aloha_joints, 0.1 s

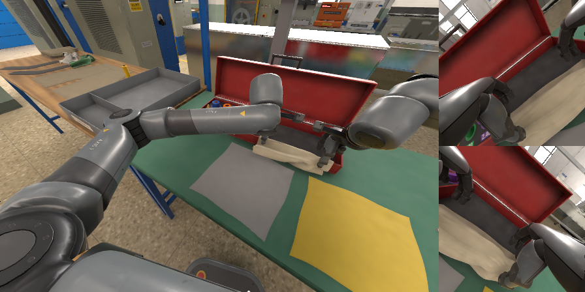R joints 90 93 -80 122 -108 71 -108, 506 -224 64, 0 1 -100, 96 -29 -1, 62, tips 17 7 124, 27 86 125, 6 86 125, -13 40 67. L joints 72 39 -61 111 50 -84 68, 567 -51 63, -1 -1 -100, -96 27 1, 62, tips 17 -7 123, 27 -86 124, 6 -86 125, -13 -40 67. Torso joints 462. Base. Head 14 46. Camera 128 20 418, 68 17 -72, 25 -97 0
[1.264, 0.676, -1.070, 1.942, 0.872, -1.470, 1.179, 0.65, 0.017, -0.007, 0.123, 0.027, -0.086, 0.124, 0.006, -0.086, 0.125, -0.013, -0.040, 0.067, 1.567, 1.619, -1.392, 2.137, -1.878, 1.244, -1.893, 0.65, 0.017, 0.007, 0.124, 0.027, 0.086, 0.125, 0.006, 0.086, 0.125, -0.013, 0.040, 0.067, 0.462, 0.000, 0.000, 0.000, 0.249, 0.798]

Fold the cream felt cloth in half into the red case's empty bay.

[1.271, 0.674, -1.063, 1.939, 0.891, -1.483, 1.173, 0.81, 0.017, 0.003, 0.123, 0.028, -0.096, 0.124, 0.006, -0.096, 0.125, -0.013, -0.040, 0.067, 1.569, 1.615, -1.390, 2.121, -1.852, 1.252, -1.913, 0.82, 0.017, -0.004, 0.124, 0.028, 0.097, 0.125, 0.006, 0.097, 0.125, -0.013, 0.040, 0.067, 0.462, 0.000, 0.000, 0.001, 0.249, 0.798]
